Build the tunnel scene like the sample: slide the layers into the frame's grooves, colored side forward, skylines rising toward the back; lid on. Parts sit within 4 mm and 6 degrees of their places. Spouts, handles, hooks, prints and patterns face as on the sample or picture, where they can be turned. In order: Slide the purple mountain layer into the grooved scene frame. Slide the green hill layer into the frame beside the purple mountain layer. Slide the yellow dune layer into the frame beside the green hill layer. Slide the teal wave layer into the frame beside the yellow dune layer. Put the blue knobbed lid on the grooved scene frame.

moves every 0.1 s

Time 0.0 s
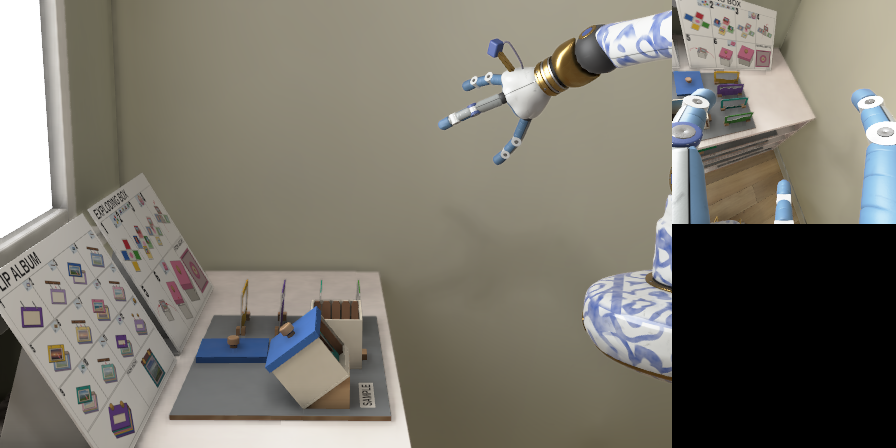C512 R561532621433549555565503576142t500418647i571541647m429541647e637497513

hold
R500499500t500506500i495497500m505497500
R500498500t500512500i490494500m510494500
Rt500511500i490494500m510494500
Rt500509499i491495499m509495499
Rt500506500i491495500m509495500
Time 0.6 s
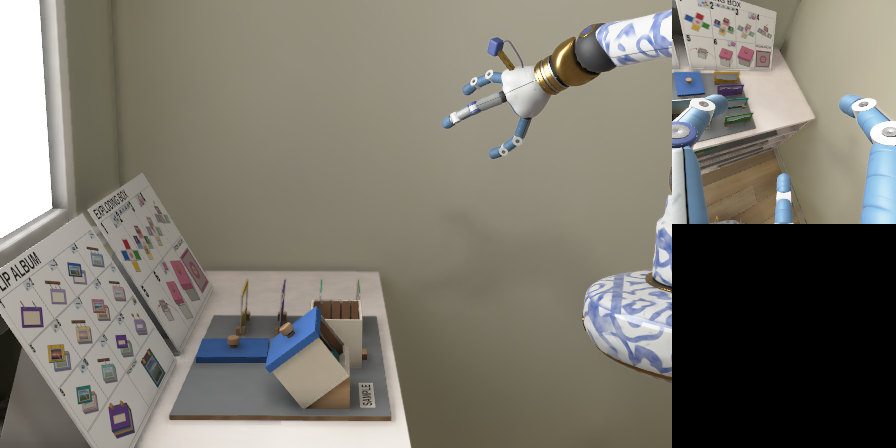C512 R561532621432549555565503576123t500430647i560535647m440535647e637497513

Rt500505500i490495500m510495500
Rt500506500i490494500m510494500
Rt500507500i490494500m510494500
Rt500508500i490494500m510494500 B504500500
Rt500508500i490494500m510494500 B513501500
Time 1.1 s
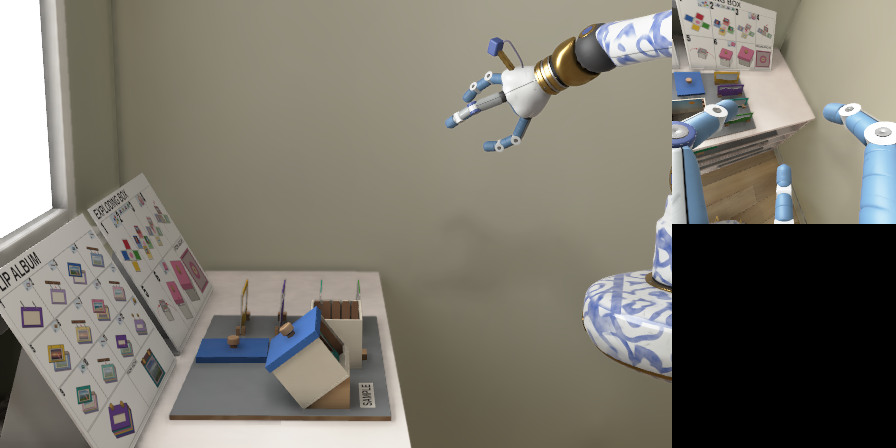C512 R561532621432549555565503576094t500440647i546527647m454527647e636497514

Rt500508500i490494500m510494500 B523501500
Rt500508500i490494500m510494500 B531502500
Rt500508500i489494500m511494500 B537502500
Rt500511500i489494500m511494500 B542503500
Rt500512500i489494500m511494500 B544503500
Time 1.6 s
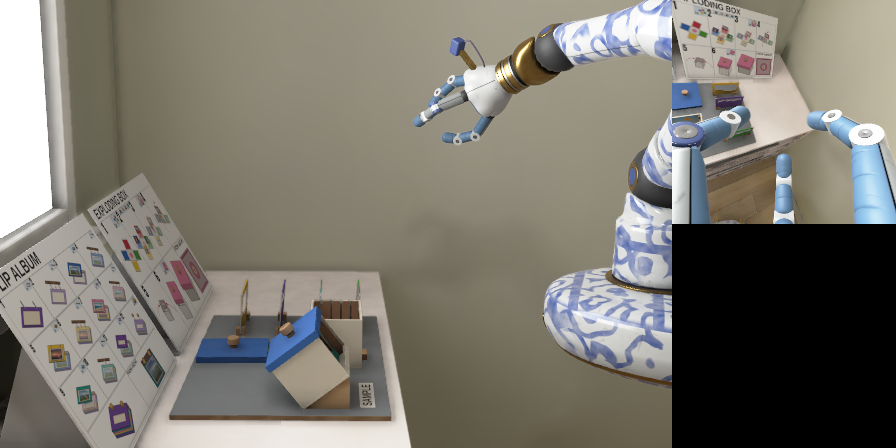C512 R546532625432549555564503576063t500453647i531518647m469518647e620497518

Rt500512500i491494500m509494500 B544503499
Rt500512500i495497500m505497500 B541502499
Rt500513500i497498500m503498500 B537502500
Rt500502499i497498499m503498499 B531502500
Rt500505498i490495496m510495496 B522501500
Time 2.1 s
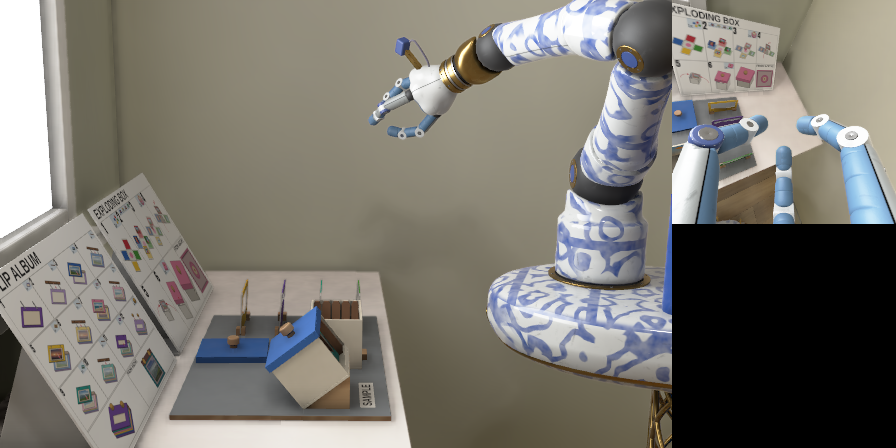C512 R524532632433549555565503576034t500472647i521512647m479512647e599497524

Rt500505500i499500500m501500500 B513500500
Rt500506499i495497498m505497498
Rt500510497i490494495m510494495
Rt500501501i503502501m497502501
Rm493504503
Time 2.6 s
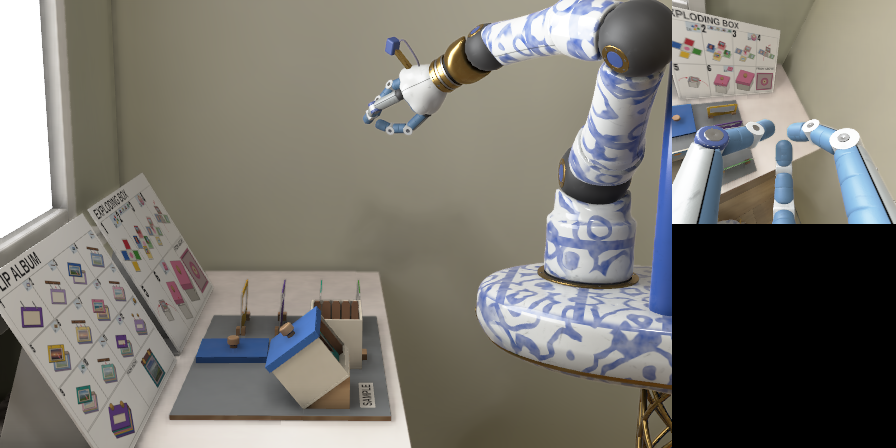C512 R520532633433549555565503576013t500481644i511506643m489506643e596497525

hold
hold
hold
R500500501i501500500
R501502505500501499500
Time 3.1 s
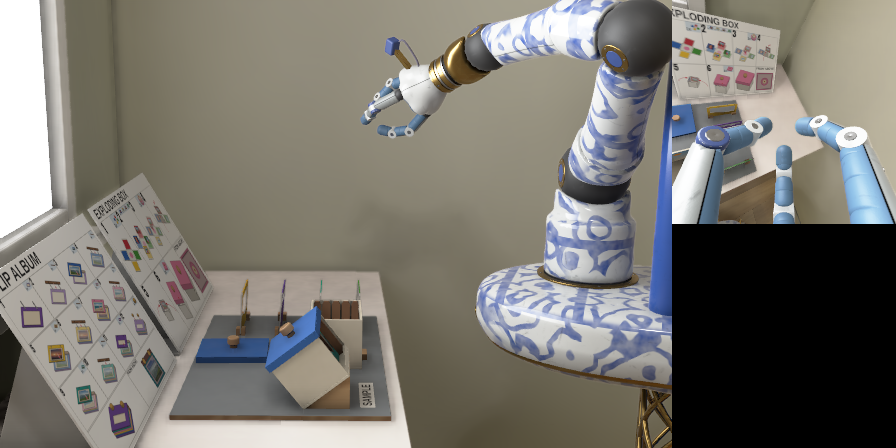C512 R520532633433549555565503576029t500477647i519511646m480511647e596497525

R503504511500502498500e498489509
R504506518500503497500e498482516
R506509524499504496500e497478522
R508512528499504495500e496475527
R509515530500504493500e497472533
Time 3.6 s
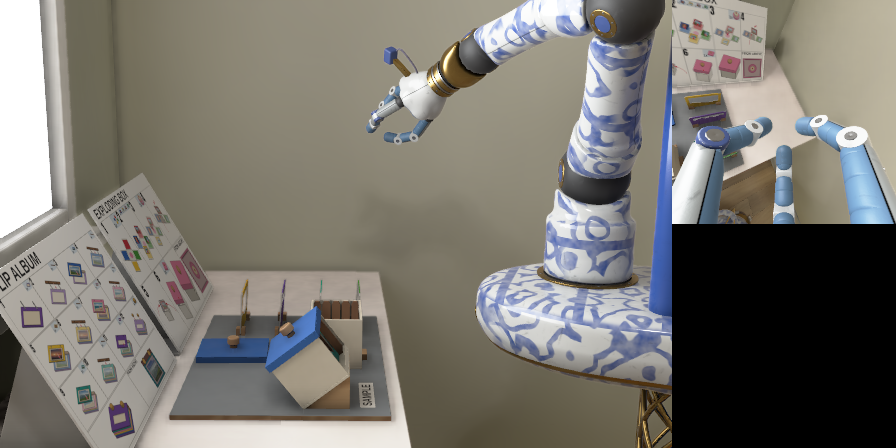C512 R523537645440555558569499572029t500477647i519511646m480511647e594487535

R507515528501501491500e501469539
R499512519502493489500e511469545
R488507504505481487500e522471549
R478503491508471486500e526475551
R473504485510466484500e523479554
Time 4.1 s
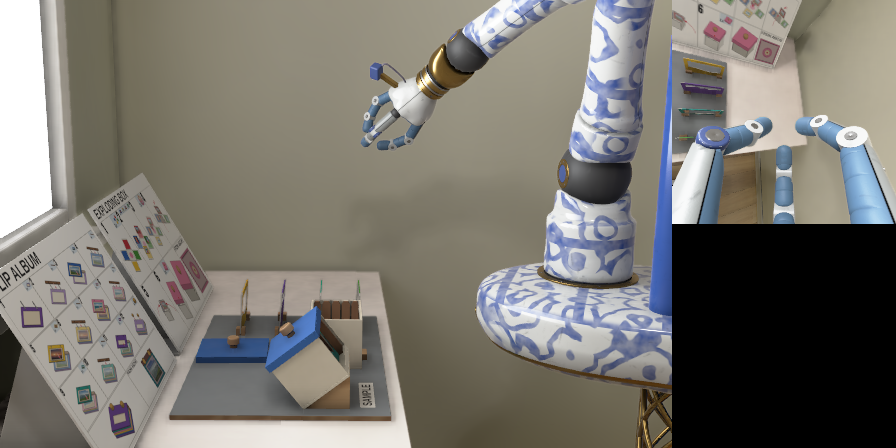C512 R519542650439564548547480586029t500477647i519511646m480511647e602471560

R472511484511464484500e513483557
R472519485512463484500e502488558
R472526486514463483500e490492556
R472532485515463483500e479497551
R473537484516463483500
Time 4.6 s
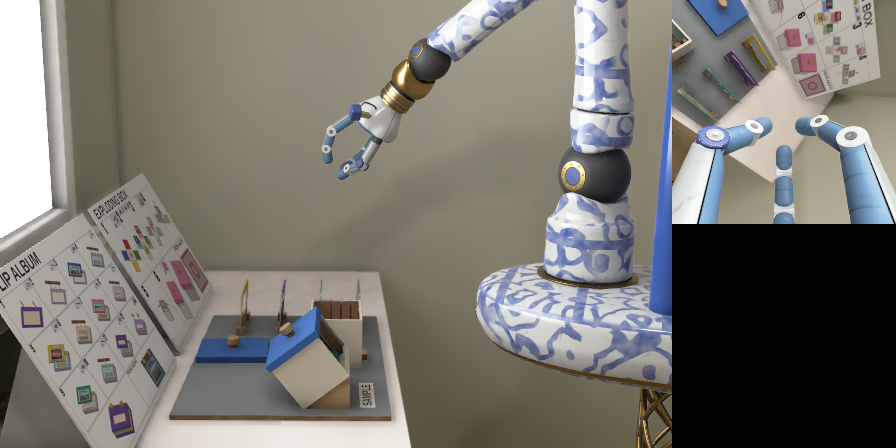C512 R502556640440578519466453581029t500477647i520511646m480511647e601465590

R476540484516464484500
R478541484516465485500e461508526
R481540484516467486500e460510515
R484538483516470488500e462511508
R487533486514473490500e466511504
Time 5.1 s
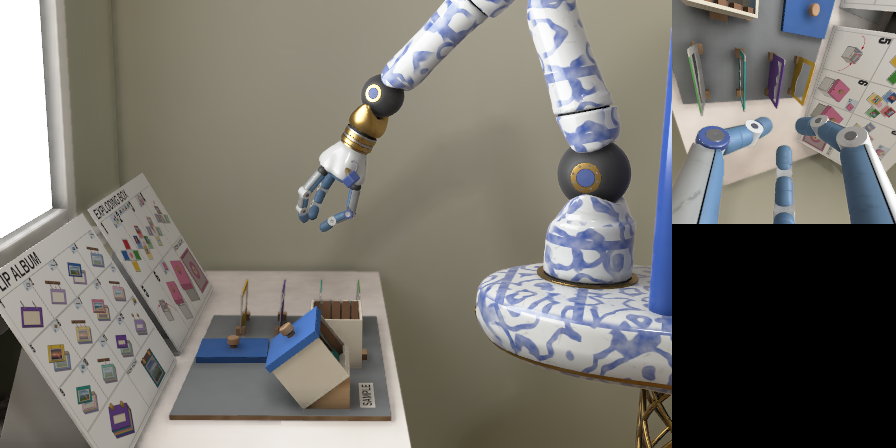C512 R492578632454588511416453528029t500477647i520511646m480511647e580470603

R490529488512477491500
R492523490510482492500
R494517492508486495500
R497510495505491497500
R499504498
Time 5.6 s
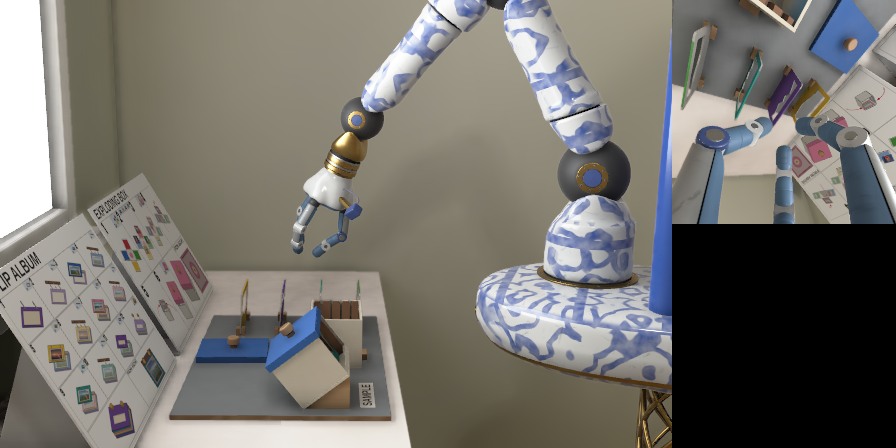C512 R489588628461591513408461497029t500477647i520511646m480511647e568474603

R500501500500499500500
hold
hold
R499500500
R493506502499500500500
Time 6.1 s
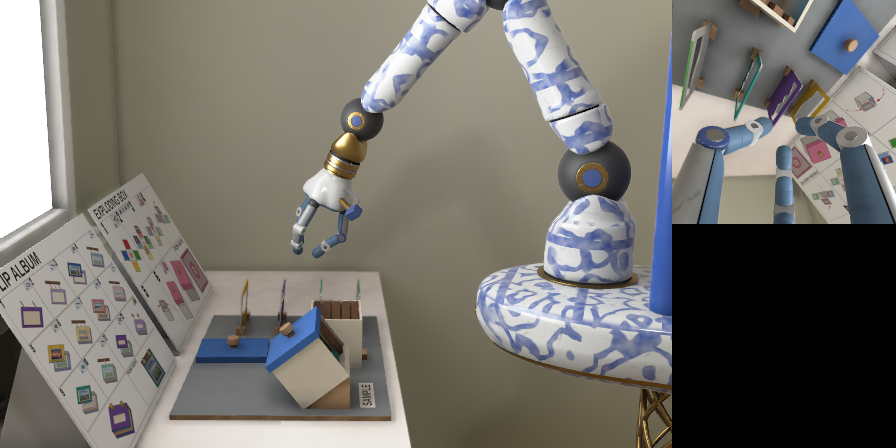C512 R488589628461591512408461497029t500477647i520511646m480511647e568475603

R487514505498500500500
R480521508496499500500
R477523509496499500500
R481520508497500500500
R487513504497500500500
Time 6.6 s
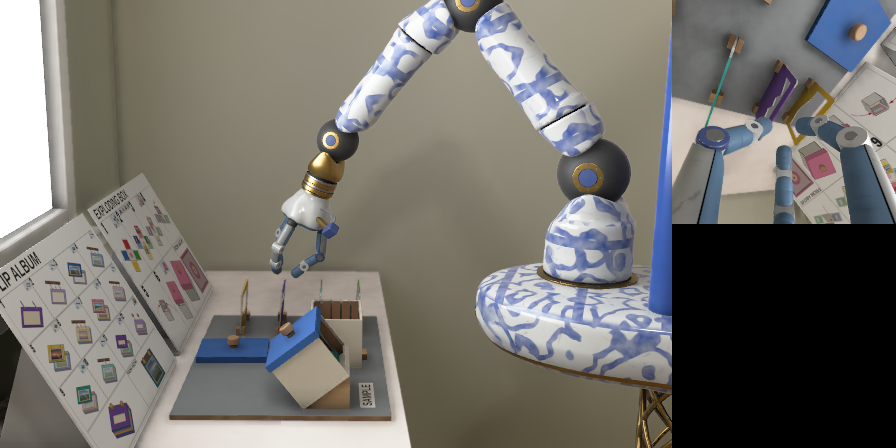C512 R478599632462592507408462498029t500477647i520511646m480511647e557483612

R494506502
hold
hold
hold
R497505500499500493500
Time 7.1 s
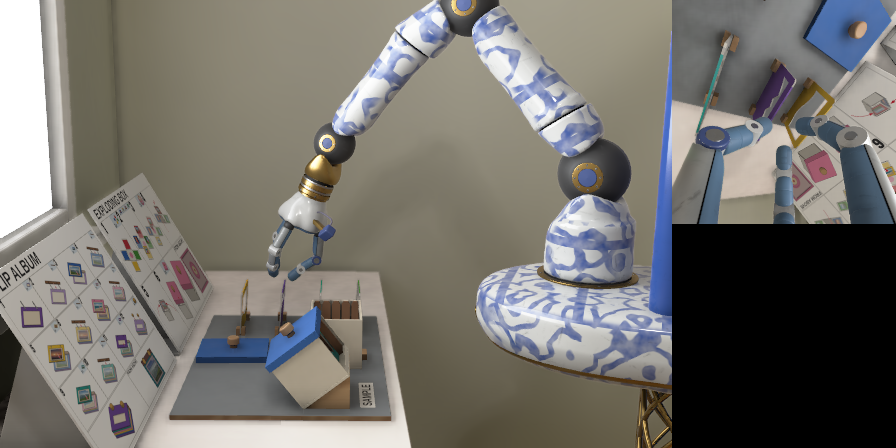C512 R477600632462592505408462498029t500477647i520511646m480511647e556485614

R495511500498500486500t500502500i499499501m502499500
R495514499498500483500t500504498i496498498m505497498
R497513500499500482500t500503500i498499500m502499500
R498511500499500482500t500505500i496498500m504498500
R498509500498500484500m503498501
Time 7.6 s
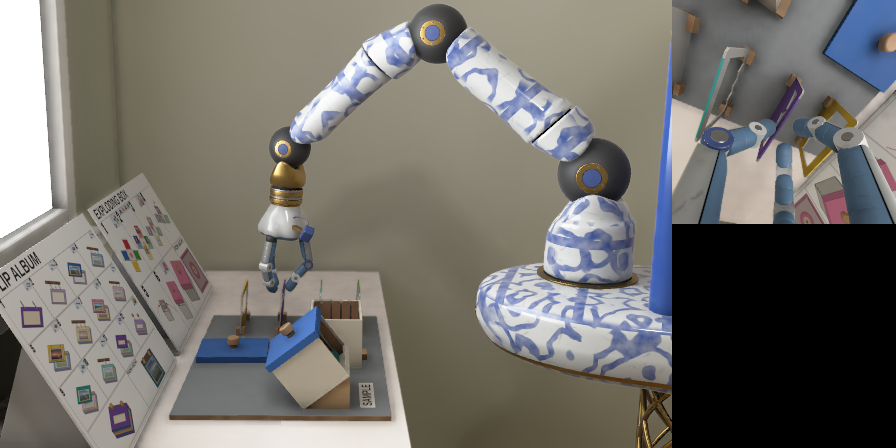C512 R476607632491600502400491500022t500481647i517510646m483510646e543496612

R499505500499500491500t500505500i496498500m504498500
R500502500500500497500t500505500i496498500m505497500
Rt500505500i496498500m505497500
Rt500505500i496498500m505497500
Rt500505500i496497500m505497500
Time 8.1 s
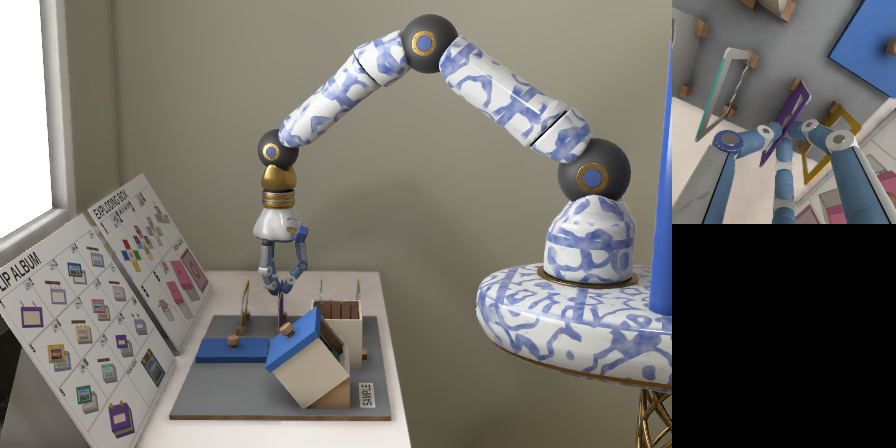C512 R476608632500600501400500499008t500489647i511507647m490506647e540500612

R500500500t500505500i496497500m505497500
R500499500t500500499i495497500m501499500
R500495500t500499499i495497499m500499499
R500488500t500502499m502498498
R500477499t500510496i492495495m511494494
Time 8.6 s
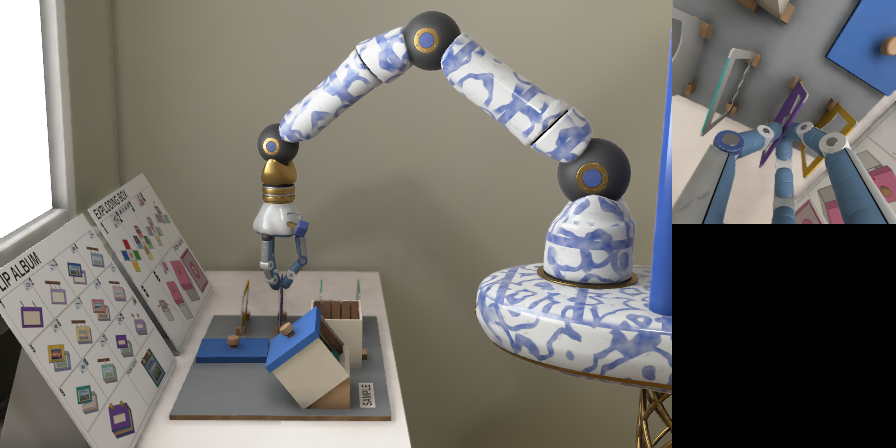C512 R476605632500600501400500500003t500489647i507505647m492505647e541499612

R501468498t500516493i486492490m518490489
R503461494t500519490i481488485m522487485
R506458488501500499500m520487486
R511462478
R515470469502499499500
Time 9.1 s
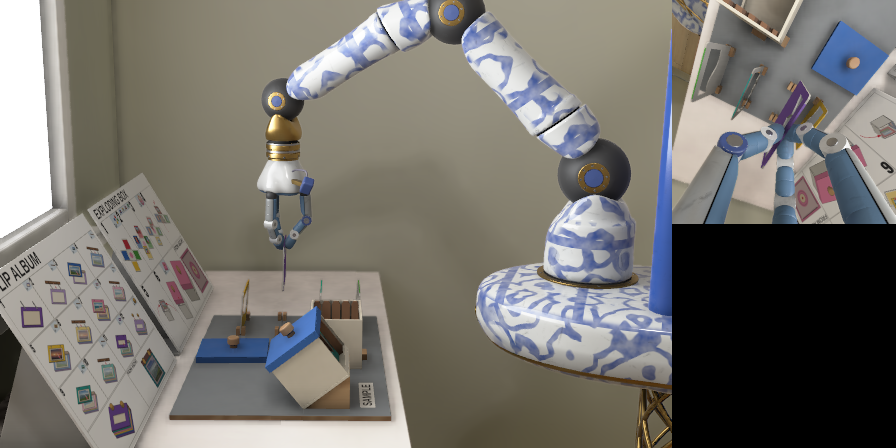C512 R479584625500600502400500500000t500492647i506504646m495505646e549488607

R519482462502500499500
R521492458502500498500
R522498457502500498500
R521501457502500498500
R520502461502500498500
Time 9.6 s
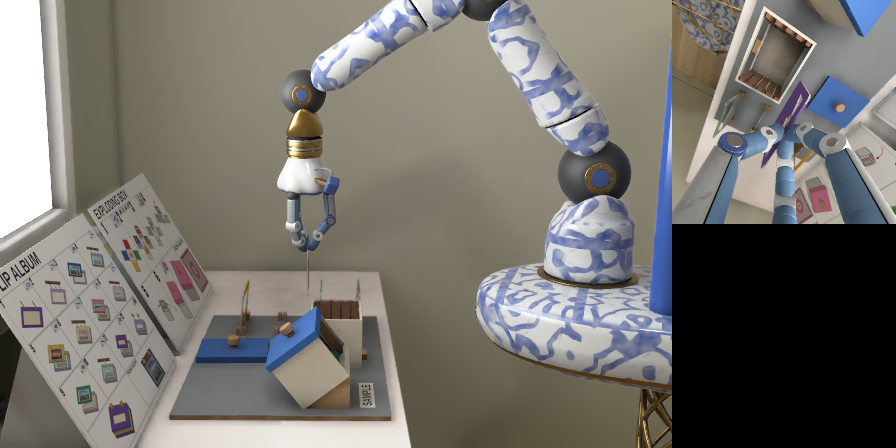C512 R491581602502600507400502499000t500492647i506504646m495505646e559479595

R516502467502500499500t500517490m518486486
R512502476
R509501483501500499500
R504500492
Ri483487487
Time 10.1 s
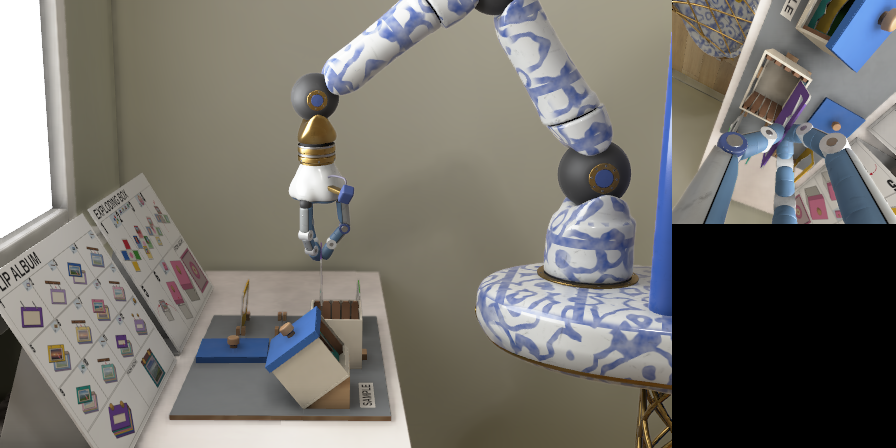C512 R495582592503600509400503499000t500492647i506504646m495504646e562477590

R500500500
hold
R500501500
R500505501500501500500
R500510501500502501500
R499511500
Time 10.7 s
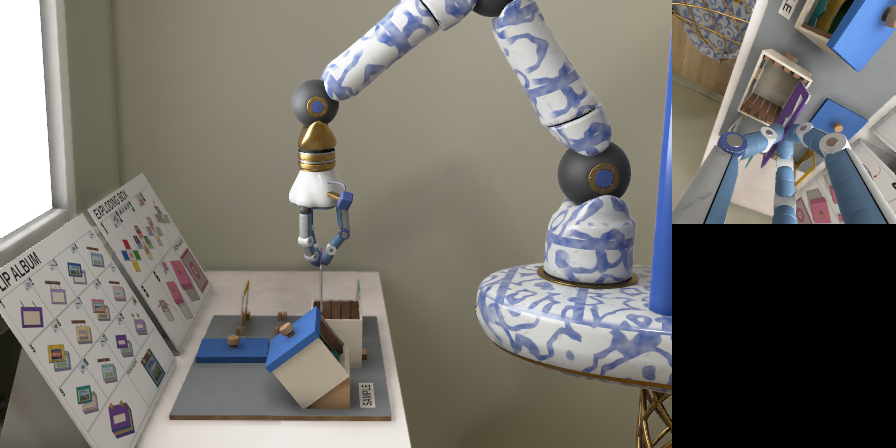C512 R495585592502600509400502501000t500492647i506504646m495504646e561477590

R499509500
R500507500
R500506500
R500505499
R500504499499500500500t500518489i484487487m517486487
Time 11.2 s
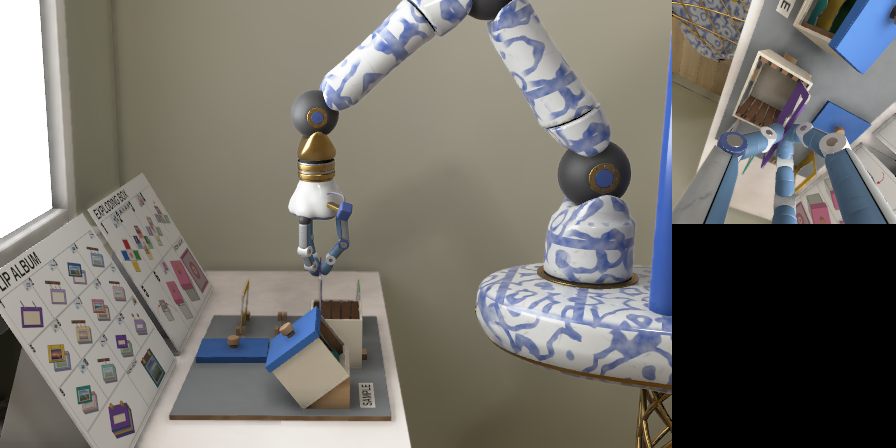C512 R495589592502600509400502501000t500492647i506504646m495504646e559479590

R501503499
R501503500498500500500
R500504501497500500500
R500504503496500500500
R500505504495500500500
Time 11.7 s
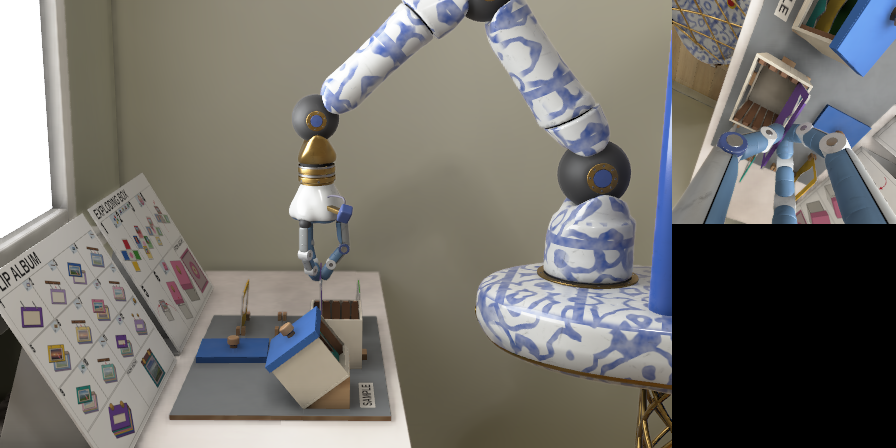C512 R495591592502600504400502501000t500492647i506504646m495504646e558479591

R500507504496500500500
R500509503497500500500
R500511502e494504499
R500514501
R500517500
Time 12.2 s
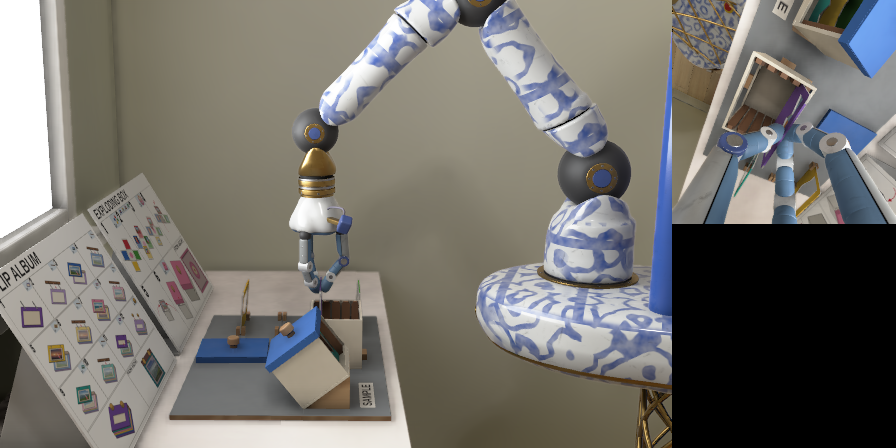C512 R495597593502600500400502501000t500492647i506504646m495504646e555481593

R500518500
R500517501t500514492i488490491m513489491
R501515500t500505497i496496497m504496497
R500510500t500499500i501500500m499500500
R500505500t500499500i501501500m499501500
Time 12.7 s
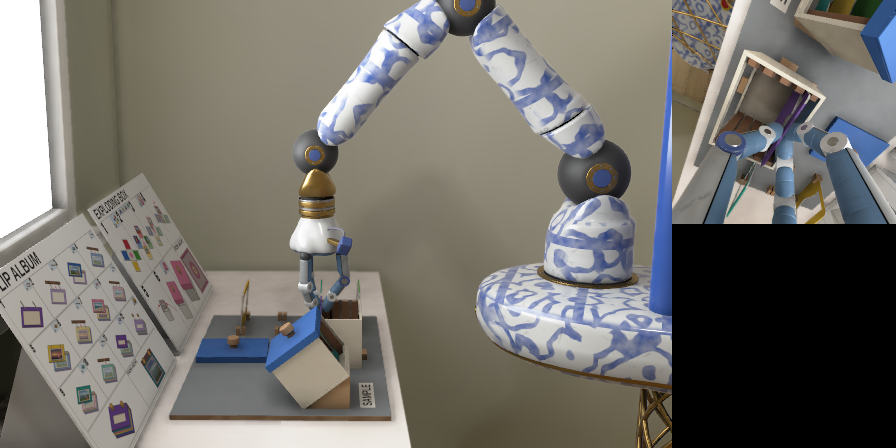C512 R495605593502600500400502501002t500490647i507505647m493505647e551485593

Rt500499500i501501500m499501500
Rt500499500i502501500m498501500
Rt500495499i505503500m494503500
Rt500494499i506503500m492504500
R500499500i506503500m491504500
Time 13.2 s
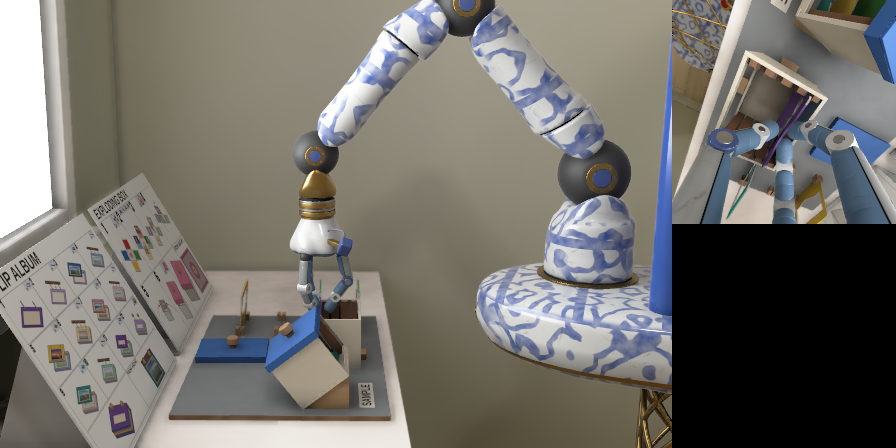C512 R495605594502600500400502501012t500484647i511507646m488507646e550485593

Rt500498500i505503501m493504500
R500497500i504503501m495503501
R500494500t500499500i505503501m495503501
R500490500t500494500i509505501m491505501
R500488500i506503500m495503500
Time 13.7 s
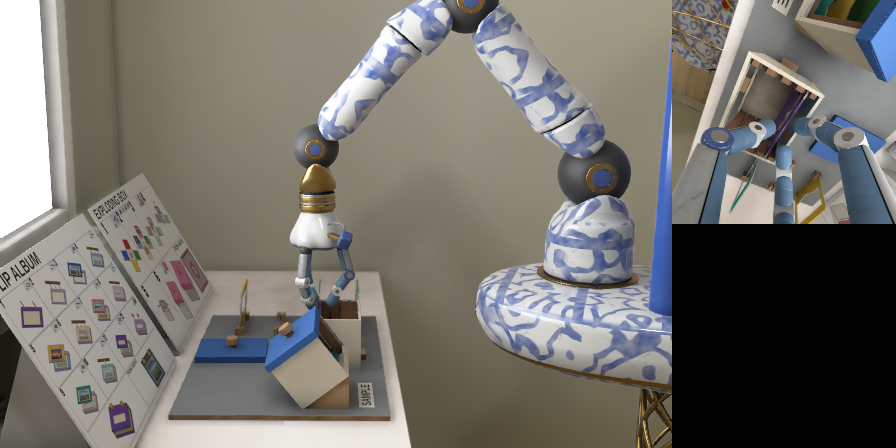C512 R495603593502600500400502501025t500481647i518510647m481511646e552484593

R500490500i502501500m499501500
hold
R500499500m502499500
hold
hold
R503498507500500502500
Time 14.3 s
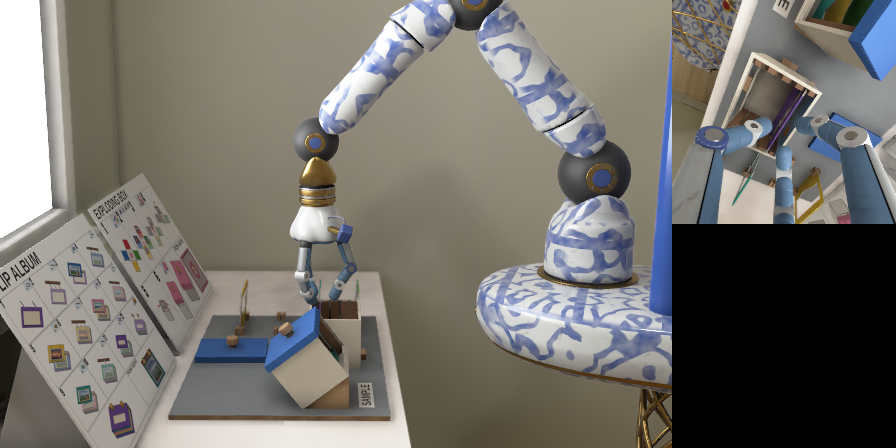C512 R495600594502600500400502501030t500477647i520511647m480511646e553483593

R507495517501500505500
R513491530502500508500
R517491541502499510500
R520494547502499512500
R520498548502500512500
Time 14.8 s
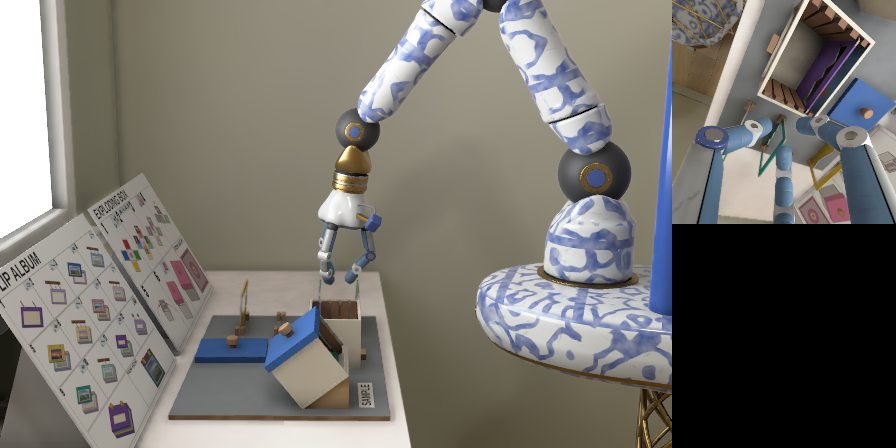C512 R503597613484599503401484500030t500477647i520511647m480511646e565476599

R519502546502500512500
R518506543502499512500
R515508535502500510500
R511507525502500509500
R506504514502500506500
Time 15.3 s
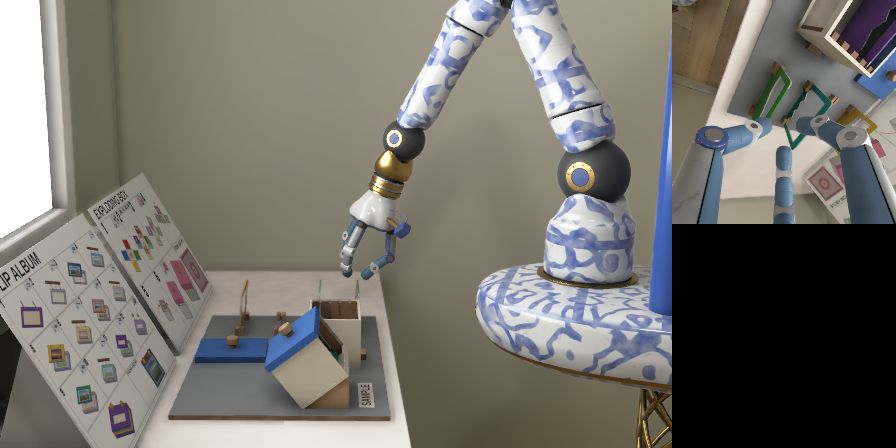C512 R511600632465594506406465498030t500477647i520511647m480511646e574474612

hold
hold
hold
R500501500499500499500
R498506499498500493500
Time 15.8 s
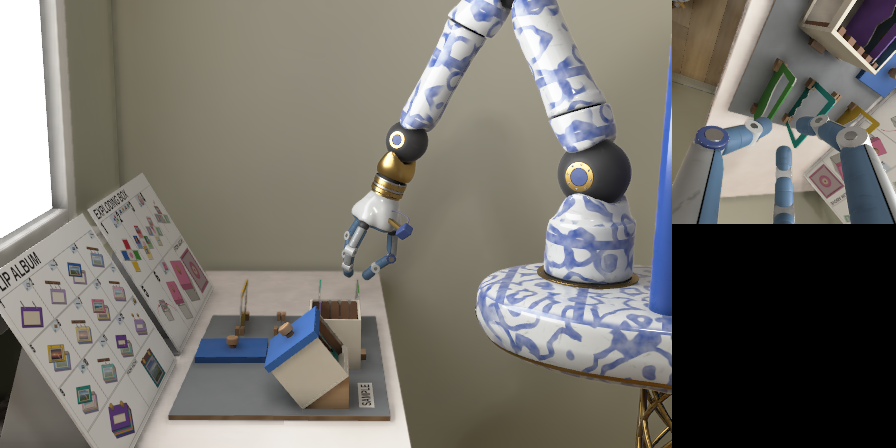C512 R511600632465594507406465498030t500477647i520511647m480511646e575474614

R497511499498500487500t500502500i498499500m502499500
R496514499498500484500t500504499i495497498m504498499
R498513500498500484500t500502500i498499500m501499500
R499511500498500484500t500505500i496498500m504498500
R499509500498500486500
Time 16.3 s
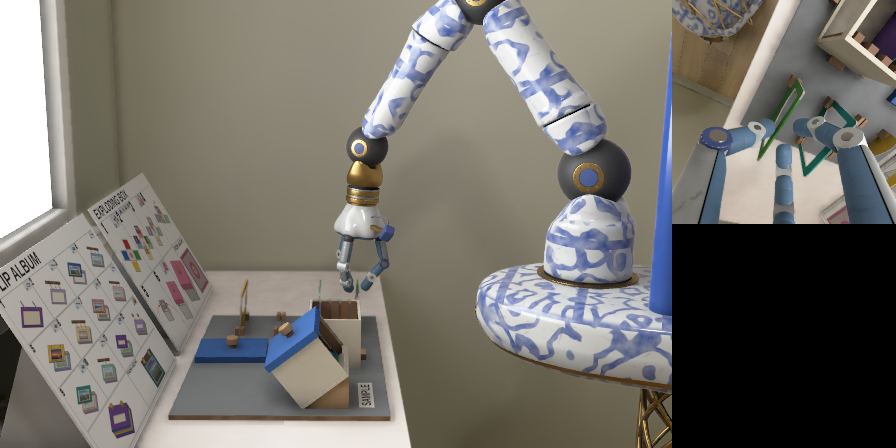C512 R511607632495600501400495499021t500482646i516509646m483510646e561480611

R499506500499500491500t500505500i496498500m504498500
Rt500505500i496498500m504498500
R500500500t500505500i496498500m504498500
Rt500505500i496498500m504498500
Rt500505500i496498500m504498500
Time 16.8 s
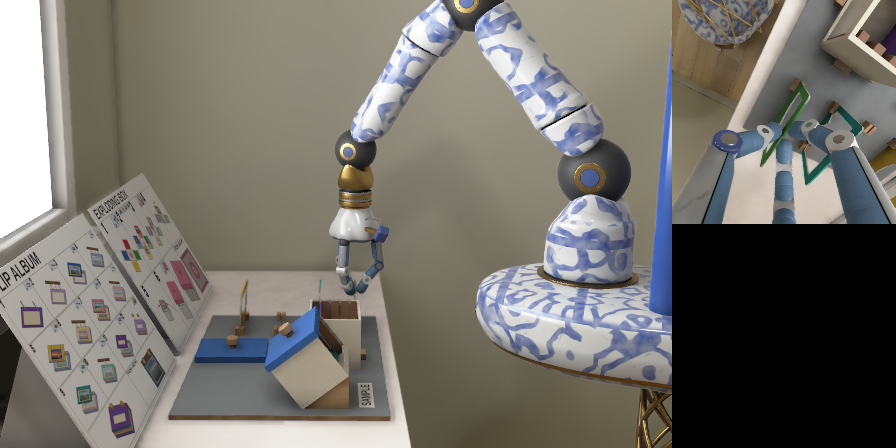C512 R510608632500600501400500499008t500489647i511506647m489507646e557483611

Rt500505500i496497500m504498500
R500499500t500499500i496497500m504497500
R500494500t500499500i500500499m505497500
R500488500m505496499
R500479500t500503499i497498499m502498499
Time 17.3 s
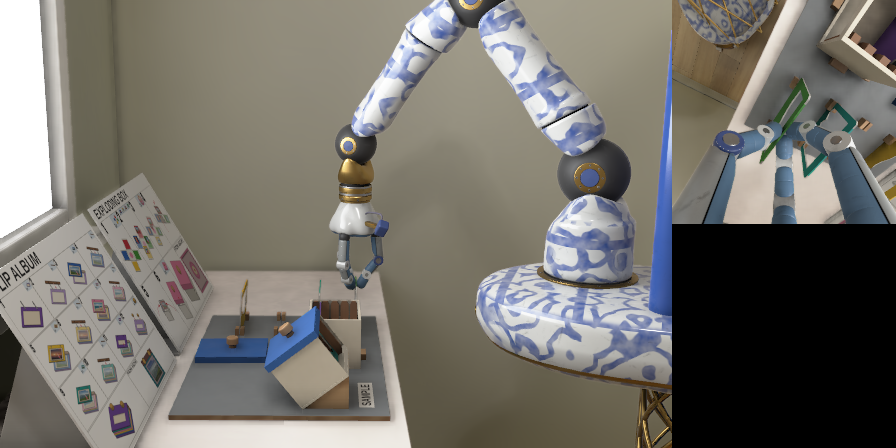C512 R510605632500600501400500499004t500489647i509506646m493504647e559482610

R500470499t500509496i489494495m508495494
R498462494t500515492i482489490m515491489
R497459488t500517490i480488486m519489485
R494462479501500499500i482488487
R491469470502500499500m518489487
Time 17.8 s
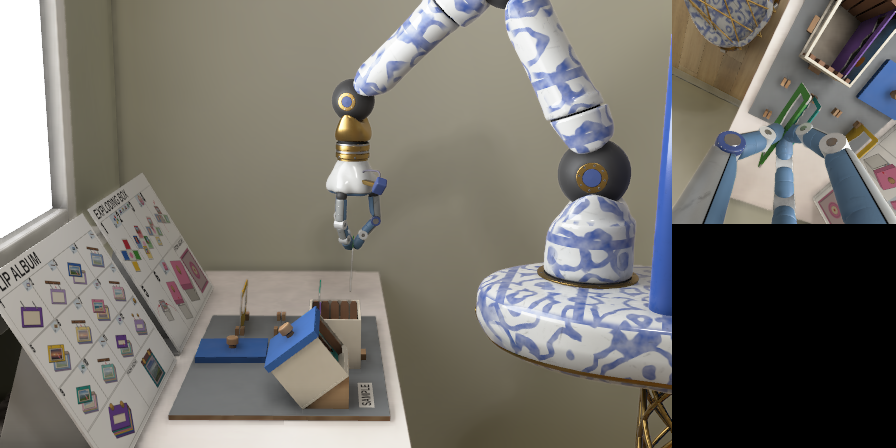C512 R509586627500600502400500499000t500491646i506504646m494504646e569474603

R489481462502500499500t500516491
R489491458502500498500
R488497456502500498500
R488501456502500499500
R489503459502500499500
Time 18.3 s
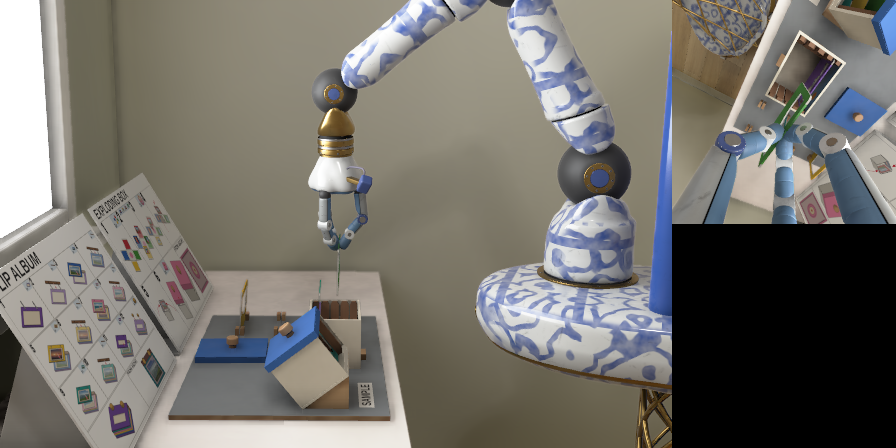C512 R502581602502600507400502500000t500491646i506504646m494504646e568474595

R490502465502500499500
R493502474502500500500
R496501483501500500500
R498500492
R499500498i482487487m517488488
